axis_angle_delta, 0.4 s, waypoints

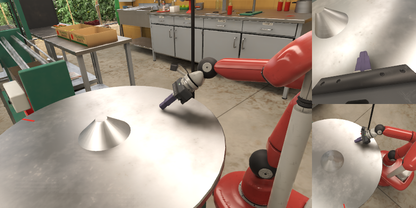R 375 253 875, 49 60 -63, 77 -64 0, 0. Camera -202 722 1292, 70 -53 -48, -64 -77 -8

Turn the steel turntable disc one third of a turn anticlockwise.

position: 9.6 1.2 -1.9; rotation: -0.01 0.00 -1.00 8.6; gripper: 0.0
